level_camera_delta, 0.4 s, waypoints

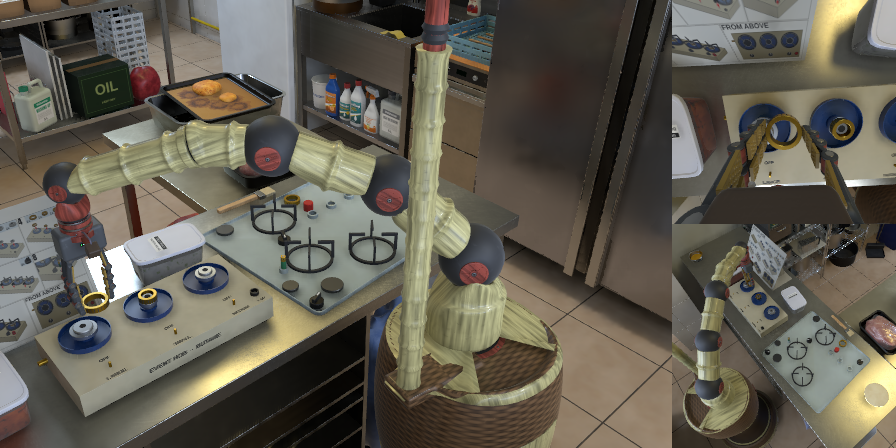R -513 927 1153, 1 100 0, 76 -1 65, 56. Camera 1960, 0 54 84, 100 -1 0

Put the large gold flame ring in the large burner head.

R474518463500499501492
